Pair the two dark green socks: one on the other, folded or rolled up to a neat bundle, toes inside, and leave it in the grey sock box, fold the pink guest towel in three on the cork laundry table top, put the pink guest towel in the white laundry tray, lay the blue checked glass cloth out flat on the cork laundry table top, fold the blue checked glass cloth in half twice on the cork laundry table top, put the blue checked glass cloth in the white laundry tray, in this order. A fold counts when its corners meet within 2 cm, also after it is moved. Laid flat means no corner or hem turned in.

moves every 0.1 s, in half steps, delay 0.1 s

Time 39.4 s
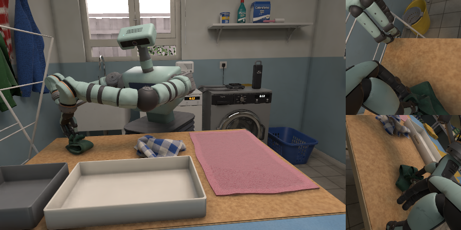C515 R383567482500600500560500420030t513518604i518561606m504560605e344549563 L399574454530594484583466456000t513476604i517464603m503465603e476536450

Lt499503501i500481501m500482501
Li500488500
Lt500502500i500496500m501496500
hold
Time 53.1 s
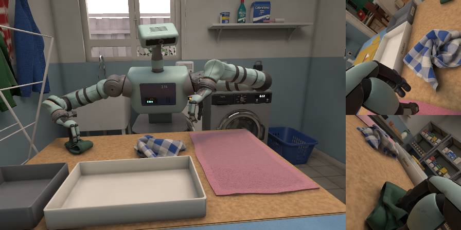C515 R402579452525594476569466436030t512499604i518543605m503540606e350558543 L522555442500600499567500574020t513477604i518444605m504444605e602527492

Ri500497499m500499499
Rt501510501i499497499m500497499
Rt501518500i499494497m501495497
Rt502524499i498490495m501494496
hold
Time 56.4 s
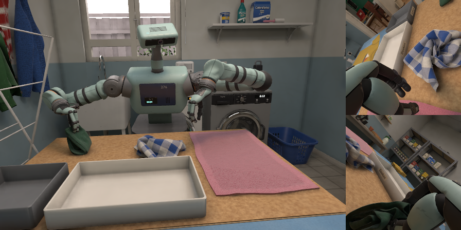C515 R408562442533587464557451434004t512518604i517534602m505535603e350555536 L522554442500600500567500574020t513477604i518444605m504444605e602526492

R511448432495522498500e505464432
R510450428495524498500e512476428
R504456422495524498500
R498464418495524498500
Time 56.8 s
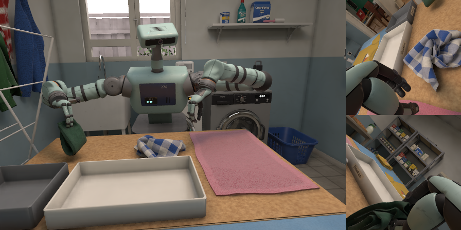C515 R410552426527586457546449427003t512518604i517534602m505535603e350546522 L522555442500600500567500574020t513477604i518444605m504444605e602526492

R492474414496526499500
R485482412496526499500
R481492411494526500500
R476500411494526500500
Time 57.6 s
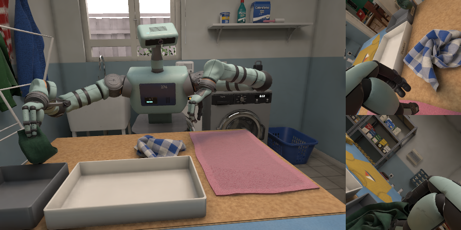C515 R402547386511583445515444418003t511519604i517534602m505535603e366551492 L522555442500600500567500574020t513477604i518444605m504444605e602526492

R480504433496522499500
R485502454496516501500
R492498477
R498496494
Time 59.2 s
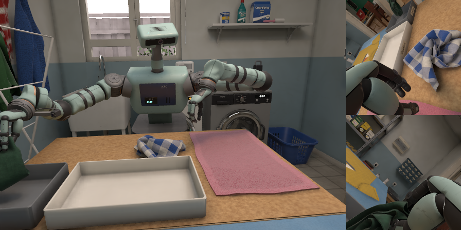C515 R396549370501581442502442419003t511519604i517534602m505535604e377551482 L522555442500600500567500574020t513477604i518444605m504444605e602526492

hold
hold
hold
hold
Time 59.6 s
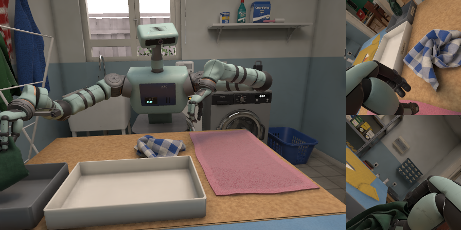C515 R396549370501581442502442419003t511519604i517534602m505535604e377551482 L522555442500600500567500574020t513477604i518444605m504444605e602526492

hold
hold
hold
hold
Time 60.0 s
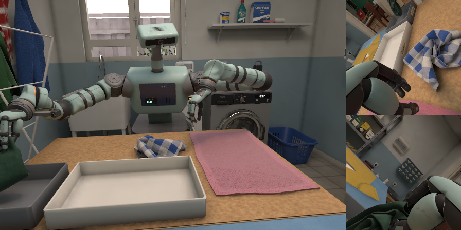C515 R396549370501581442502442419003t511519604i517534602m505535604e377551482 L522555442500600500567500574020t513477604i518444605m504444605e602526492

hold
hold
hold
R500510487497502499500
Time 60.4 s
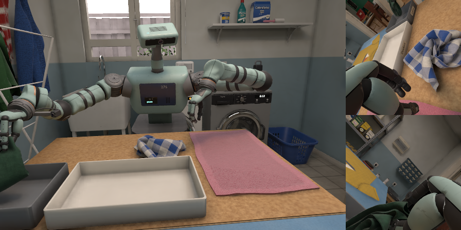C515 R396549370501581442502442419003t511519604i517534602m505535604e377551482 L522555442500600500567500574020t513477604i518444605m504444605e602526492

R498524471
R497534463496500499500
R497538463496500499500
R498544477
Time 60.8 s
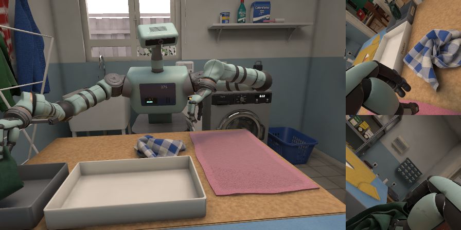C515 R396554364501580440502440420003t511519604i517534602m505535604e381552479 L522555442500600500567500574020t513477604i518444605m504444605e602526492

R498544494500502500500
R499540515508502499500
R498536530515500501500
R498528535518500502500
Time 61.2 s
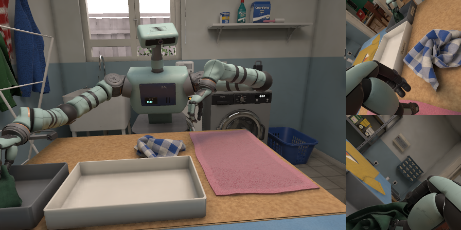C515 R395564361501581442501442419003t511519604i517534602m505535604e384555478 L522555442500600500567500574020t513477604i518444605m504444605e602526492

R497524533519500499500
R498518529519500499500
R499516526519500499500
R500514523519500499500
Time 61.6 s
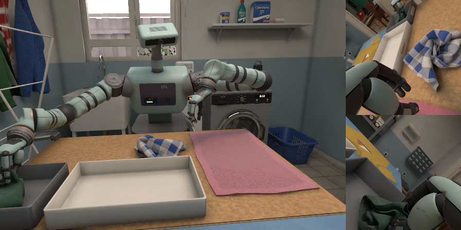C515 R395571368501588453501453412003t511519604i517534602m505535603e380557481 L522555442500600500567500574020t513477604i518444605m504444605e602526492

R500514523517500500500
R499512522515500501500
R499510520515500501500
hold
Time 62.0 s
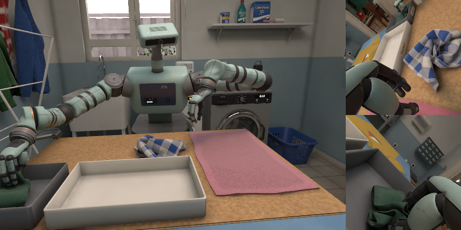C515 R395575373501594465501465406003t511519604i517534602m505535603e379556482 L522555442500600500567500574020t513477604i518444605m504444605e602526492

hold
hold
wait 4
Rt502513497i499496498m499498499 Lt500506500i500494500m500494500
Rt502507499i501509503m498509502 Lt500507500i500493500m500493500
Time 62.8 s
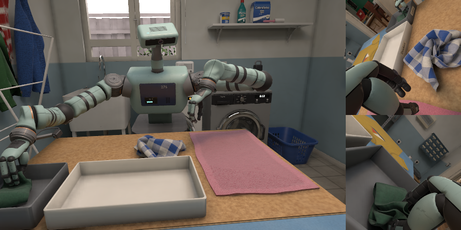C515 R395576374501595469501469405003t511519604i517534602m505535603e379555481 L522555442500600500567500574021t513477604i518444605m504444605e602526492

Rt501499500i501521503m498523502
Rt501496501i500526503m499525502 Li500497500
Rt500493501i500523500m500518500
Rt500496501i499513500m500510500 Lt500501500
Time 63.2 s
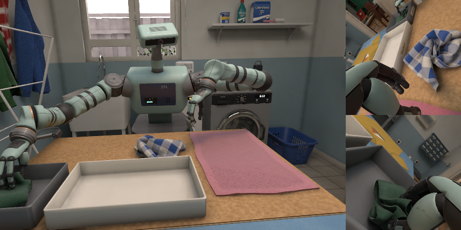C515 R394576374501595469501469405026t513518604i518555606m503557606e379555481 L522555442500600500567500574034t513484604i518437605m504437605e602526492

Ri500505499
Rm500502500
hold
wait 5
R499494504503500501500 L501498502500496500500
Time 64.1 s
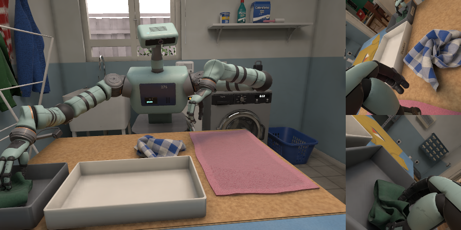C515 R394576374501595469501469405036t513515605i518564605m503563605e379555481 L522555442500600500567500574035t513484604i518437605m504437605e602526492

R501490508506500500500 L503500501500490500500
R500478511511500500500 L504502501498484501500
R500462513513500502500 L506504498498476501500
R501442515513500500500 L506506498498470501500
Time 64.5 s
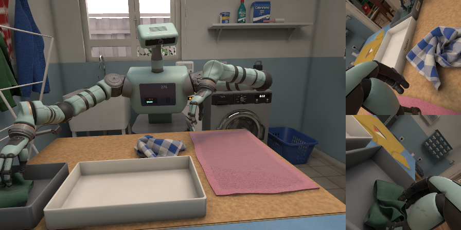C515 R394573376500597475501475403036t513515605i518564605m503563605e379553481 L523556442500600499560501580035t513484604i518437605m504437605e602526493

R501418515508500499500 L508508497496468501500
R499414532504500501500 L506508500496470501500
R499430562507500502500 L506506500498470501500
R507454583509500501500 L504504501498474501500
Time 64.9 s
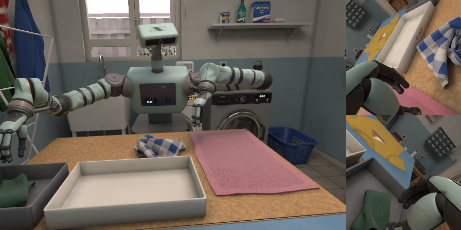C515 R394557382500598481501481402036t513515605i518564605m503563605e377546479 L524558441499600497539503592035t513484604i518437605m504437605e602525492

R521474592508500499500 L504502499498478501500
R543490589508502499500 L504502499500484500500
R561500576508502499500 L503502501500490500500
R577506566508502499500 L503500501498492501500
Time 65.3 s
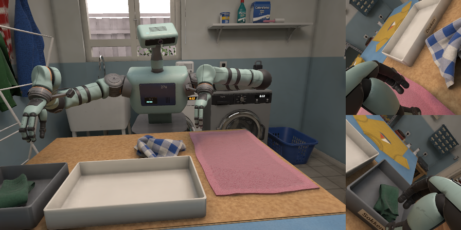C515 R401553401499599486500486401036t513515605i518564605m503563605e368544488 L525559440499600497525503597035t513484604i518437605m504437605e601524491

R584508561506504498500 L503500501498494501500
R586506560504504499500 L503500501500494500500
R588506560504502499500 L503498501500494500500
R587508558506502498500 L501496502500496500500
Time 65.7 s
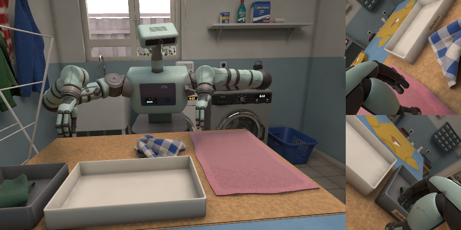C515 R419555414499599489497489401036t513515605i518564605m503563605e367543488 L525560440499600496519504598035t513484604i518437605m504437605e601524490

R585510558506504498500 L501498502500496500500
R585508558504504499500 L500500500498494501500
R585506558504502499500 L501500502497494499500
R585506558504502499500 L501498502500494500500
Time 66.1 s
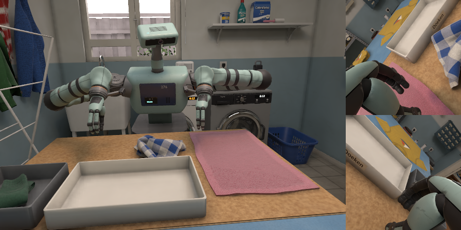C515 R438557426499600491495491401036t513515605i518564605m503563605e373540482 L525560439499600495516505599035t513484604i518437605m504437605e600524490

R584506557504504499500 L501498502500496500500
R582506555504504499500 L503498501500496500500
R580506556504504499500 L501498502500494500500
R569504549504502501500e564474466 L501498502
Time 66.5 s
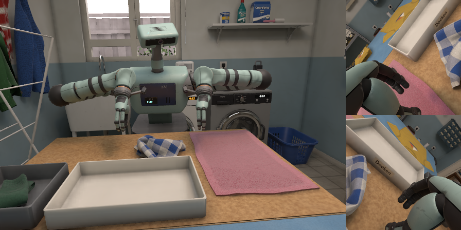C515 R457559438499600493492493401036t513515605i518564605m503563605e384534473 L526560439500600496512504599035t513484604i518437605m504437605e600524489

R552502537504502499500 L501498502500498500500
R532500524 L499498503500498500500
hold
hold
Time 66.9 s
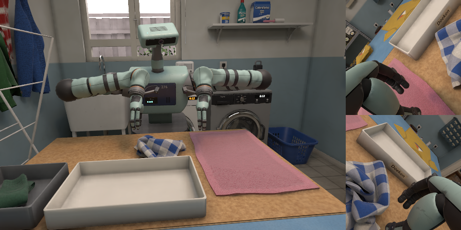C515 R467560445499600495491495401036t513515605i518564605m503563605e395528467 L526561439499600496510504599035t513484604i518437605m504437605e599524489

L498496501
R499498503
B498502502
B491509506
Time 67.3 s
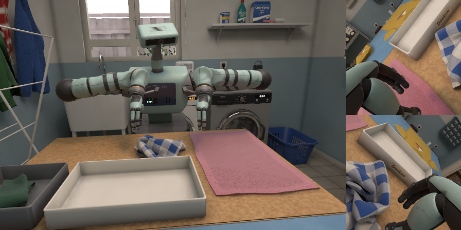C515 R467560445500600495491495401036t513515605i518564605m503563605e395528467 L526561439500600496510504599035t513484604i518437605m504437605e599524489

B482519511
B473529517
R510490511499500503500 B466536521
L507496508498500501500 B460540524
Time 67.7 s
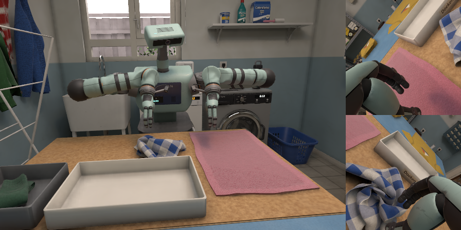C515 R481561453500600496495496400036t513515605i518564605m503563605e406527471 L540561450500600496506504600035t513484604i518437605m504437605e610524501

B458542526
B459542526
B462539525
B466535522
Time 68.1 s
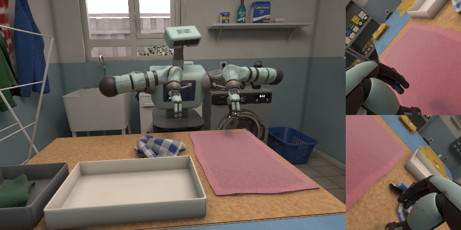C515 R509560473500600495503495400036t513515605i518564605m503563605e432527484 L569560474500600495498505600035t513484604i518437605m504437605e633524528

B473528517
B481519512
B491509506
hold
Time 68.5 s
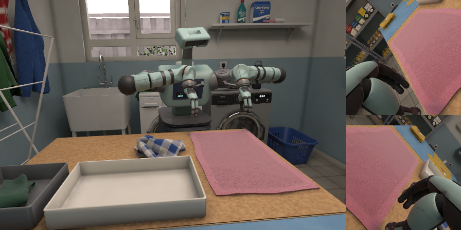C515 R525560485500600495507495400036t513515605i518564605m503563605e449528494 L584560489500600495493505600035t513484604i518437605m504437605e647524549

hold
hold
hold
hold
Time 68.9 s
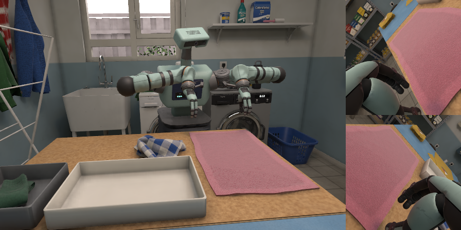C515 R523561484500600496507496400036t513515605i518564605m503563605e450528494 L583561488501600496493504600035t513484604i518437605m504437605e647524550

hold
L497498499
hold
hold
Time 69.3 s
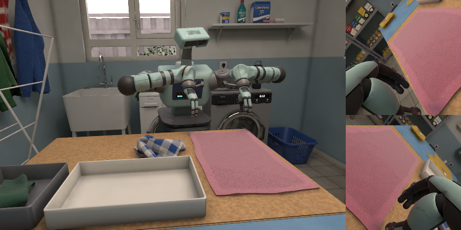C515 R524560484500600495507495400036t513515605i518564605m503563605e450527494 L583561489501600495493505600035t513484604i518437605m504437605e647524550

R499518503t500499500m500501500 L499518503t500501500i500499500m500499500
R499544503t500498500i500502501m500502500 L499542503t500503500i500497500m500497500
R500562500m500502500 L498560501
R500568500e498572507 L498566501
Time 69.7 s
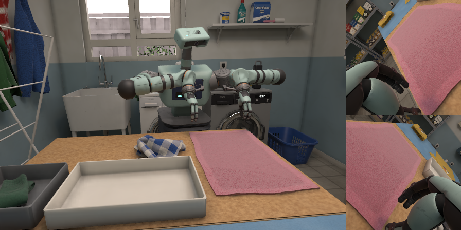C515 R524567484500600495507495400038t512514605i518565605m503564605e449531494 L584567488501600495493505600038t512486604i518436605m504435606e648527550

R501562502e499568509 L499562503
R499550503e497554510 L499550503
R499534504 L499534503
R499520503 L499520503
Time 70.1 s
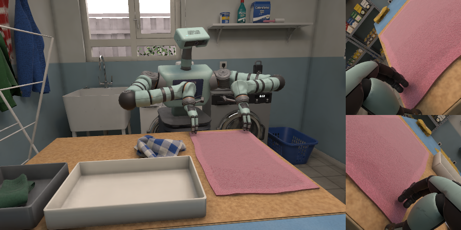C515 R524581484500600496507496400039t512513605i518566606m503565605e449544496 L583581488500600495493505600040t512487604i518434605m504434606e648535550

R499508503 L499508503
hold
Ri499500499 Lm500501500
R498504501
Rt500503500i500496500m500497500 Lt500497500i500503500m500503500
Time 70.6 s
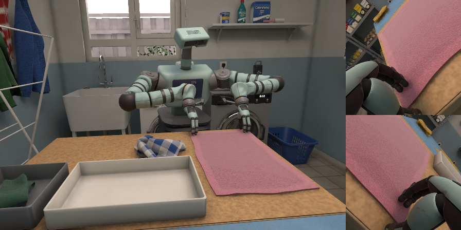C515 R524582484500600495507495400040t512514605i518566605m503566605e449547496 L583582489501600495493505600040t512487604i518434605m504433605e648537550

R498502501497500499500t500505500i500495500m500495500 L498502501498500501500t500495500i500505500m500505500
R498502501496500499500 L497504499496500499500
R498502501496500499500i500495500m500495500 L499504498496500499500i500505500m500505500
R499502498496500499500t500506500i500495500m500495500 L499504498496500499500i500505500m500506500
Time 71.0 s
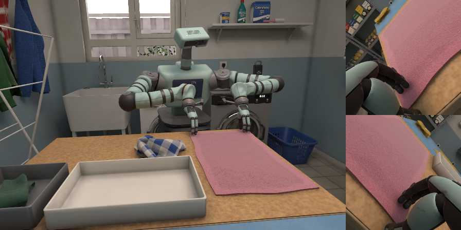C515 R524582484501600493508493401036t513514605i518562605m503563605e449547496 L583582488501600493493507600037t512487604i518437605m504437605e648537550

R499502496494500500500i500495500m500495500 L499506498494500500500i500505500
R499502498494502500500t500507500i500495500m500494500 L501506497494498500500t501499500i500505500m500506500
R499504498494502500500t500508499i500495500m500494500 L501506496493498498500i500505500m500506500
R499504496492500501500t500509499i500495500m500494500 L499506496493500498500i500505500m500506500
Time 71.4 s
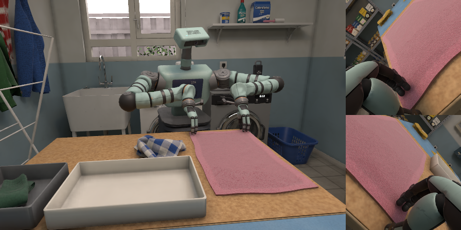C515 R524581484501599490507490401030t512514605i518557605m503557606e449547496 L583581488501599490493510599033t512488604i518443605m504442606e648538551

R499504496491500499500i500495500m500494500 L499508498491500499500t501498500i500505500m500506499
R501502496491500499500i500495500m500494500 L499506498491500499500i500505500m500506499
R500502494491500499500i500495500m500494500 L499508496491500499500t501498500i500505500m500506500
R499502496492500501500t501508500i500495500m500494500 L501506496491500499500i500505500m500505500
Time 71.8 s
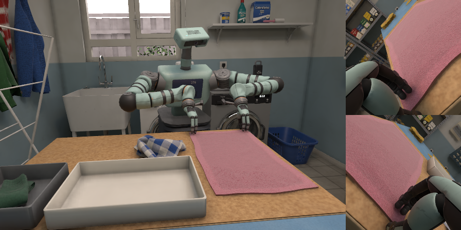C515 R524581484501599485507484401020t512517605i518551605m503549606e449548496 L583581488501599485493515599028t512490604i518449605m504450605e648539551

R499502496t501507500i500494500m500494500 Li500506500m500505500
Rt500508500i500494500m500494500 L501506497i500506500m500506500
Rt500509499i500494499m500494499 L499506496i500506500m500505500
R499502496t500511499i500494498m500494499 Lt501490500i499504498m500501499
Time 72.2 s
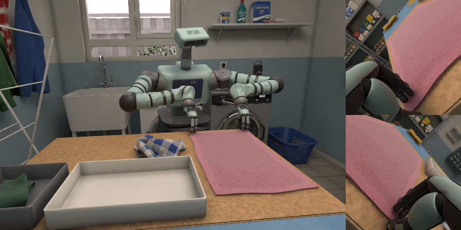C515 R524581483501598482507482402010t513521605i518544606m503543606e449548496 L583581488501599483493517598023t512491604i518455606m504456606e648539552

Rt500510499i500495498 L501504496t502481498i499508496m500503497
R499500496t500508499 Lt503472495i499511494m500505496
Rt500508499i500499500 L499504496t502474494i499510495m500506497
R500500500t500508499 Lt501483495i499508497m501506498
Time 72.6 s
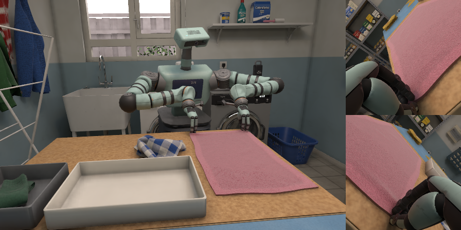C515 R524581482501598482507482402000t513528605i518539604m503539606e449548496 L584582487501598483493517598000t514474602i518465601m503460602e648539552

Rt500508499 Li498507498m501505500
Rt500509500i500499500 L499496503498500501500t502488497i498509497m500504500
Ri499500500 Lt503488496i499511494m500505499
R498500501t501513496i499496499m501496498 Lt503486495
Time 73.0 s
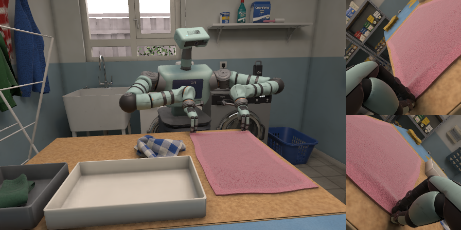C515 R524581482501598482507482402000t512531606i518540605m503539606e449548496 L584582487501598482493518598000t511470602i517465603m504464603e648540552

Rt502523491i498488494m501493496 Lt504485495
R497496499t503528488i498485492m501491495 L499496498
R499480492506500500500 L501480491506500500500
R499460481513500500500 L499460481513500500500
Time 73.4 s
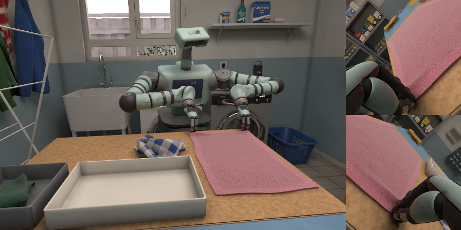C515 R524581482501598483507483402000t511537605i518539604m504536605e449548496 L584581486501598482493518598000t511469602i517465603m503465603e648540552

R500438470517500500500 L499440468517500500500
R500426460520500501500 L500426458522500501500
R502440459515500501500 L500440460515500501500
R501472478 L499472481i499507496m501500498
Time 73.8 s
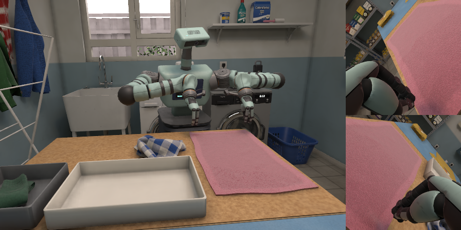C515 R525568474500600496507496400000t511538605i518539604m504537605e449539495 L584568478501600496493504600000t511469602i517465603m503465603e645531546

Rt501499500i500503501m500505500 L499492498
L501496502500500500500t504486495
Lt503491497i499505497m500501499
Rt501505498i499496498m500501500 Lt502501500i500499500m499499501
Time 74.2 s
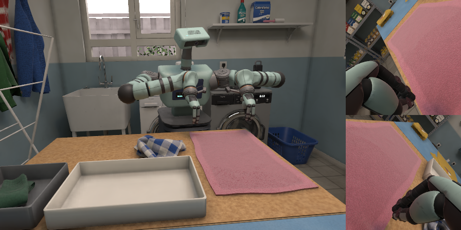C515 R525566473500600497507497400000t512536605i518543606m504540604e449537495 L584567477501600497493503600000t511467602i518463603m504462603e644530544

Rt500503499i499497499m499501501 Lt501506501i500497501m499497501
R499496503
R499496503t500502499 L499496503
Rt500501499i500498499 Lt501497499i500503499m500501500
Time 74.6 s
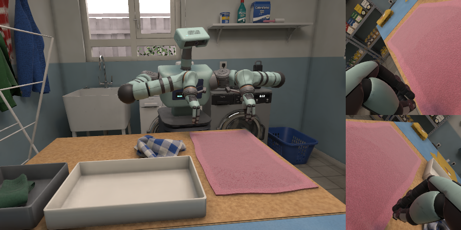C515 R525566473500600497507497400000t512537605i518543606m503540605e449537495 L584567477501600497493503600000t512472603i518461604m503460604e644530544

Lt500500501i501497501m500499501
Rt500502499i500498499 Lt500498501i500497501
Rt500503498i500497499 Lt500499502i500497501
Li500496501m500493500
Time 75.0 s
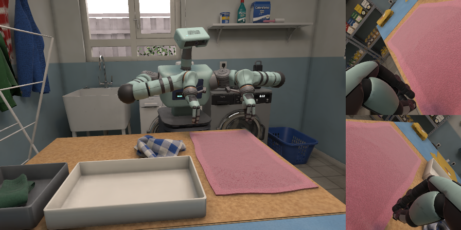C515 R525566473500600497507497400000t512536604i518543605m503540605e449537495 L584567477501600497493503600000t512471604i518459605m503459605e644530544

R498502505494500500500t500496500i500504501m499507501 L498500505494500500500t501505500i500487500m500487500
R498506507487498498500t500479503i501519503m498523503 L496504508487498498500t501511500i500481501m501486500
R497510510478498497500t500466501i500531501m499530502 L498510511478498497500t500516500i500480500m500482500
R495514510471498498500t500468500i500528500m501525500 L497512514471498498500t500518500i500481500m500481500
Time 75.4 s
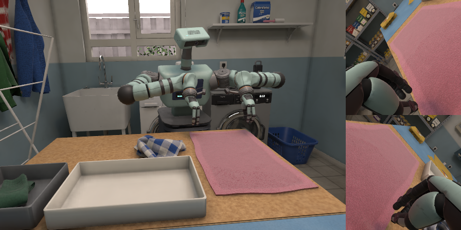C515 R525568473501599490508490401015t512526605i519553608m501554607e449538495 L584568477501599490492510599019t513477604i518444606m503446605e645531545

R495512510474498499500i499520497m502517498 L496510512474498499500t500517500i500484499m500481500
R497508510482498498500i499510498m502511498 L497508510480498499500m500488500
R498506507489498500500 L498504507489498500500
R499500503496500499500t501500500i499501500
